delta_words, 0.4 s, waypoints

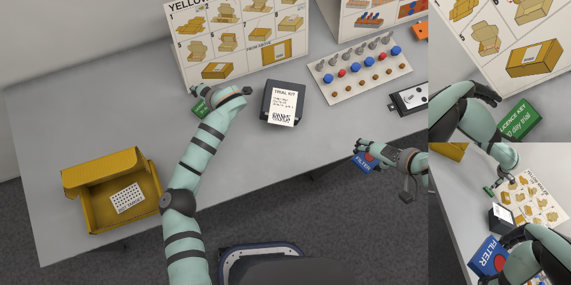R 400 931 221, -3 100 4, -70 -5 71, 51, tips 13 8 105, 17 71 105, 3 71 105. L -25 1029 426, 0 100 0, 72 0 -69, 66, tips 13 0 105, 18 -79 105, 3 -79 106. Base. Camera 1932, 0 96 28, 100 0 0

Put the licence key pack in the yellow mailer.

R right 0 tipaway 0 close 14t501519498i500488499m500493499 L left 6 down 41 away 4 ccw 2 open 1t500500500i500500500m500500500 B500500500
